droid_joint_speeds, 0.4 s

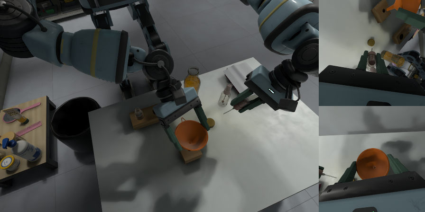R joints 116 9 -104 76 32 -53 -100, 699 25 136, 68 17 -71, 25 -97 0, 87. L joints 103 20 -52 41 82 -93 -39, 660 202 128, -23 -45 -86, -73 -51 46, 23. Torso joints 163. Base. Camera 862 -95 565, -56 14 -82, 35 93 -8

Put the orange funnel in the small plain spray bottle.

[0.17, 0.49, 0.00, 1.04, -0.11, -0.48, 0.27, 0.22, 0.00, 0.00, 0.00, 0.00, 0.00, 0.00, 0.00, 0.88, 0.000, 0.000, 0.000, 0.000]
